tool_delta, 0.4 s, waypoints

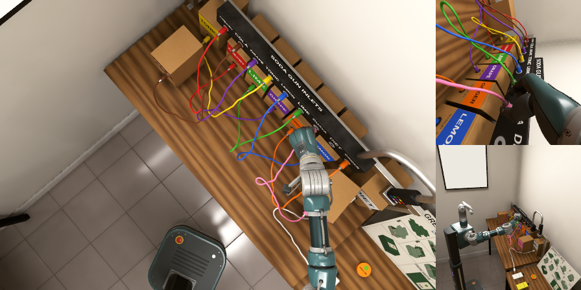R 300 1059 124, 51 76 39, -61 0 79, 10, tips 16 28 125, 16 60 125, 6 45 63, -10 43 56, -22 42 51. Base. Camera 1338, 1 100 9, 100 -1 0

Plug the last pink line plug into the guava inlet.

R507497497500500500503t499499500i499506500m500499506r500498508l500498505 B500500500
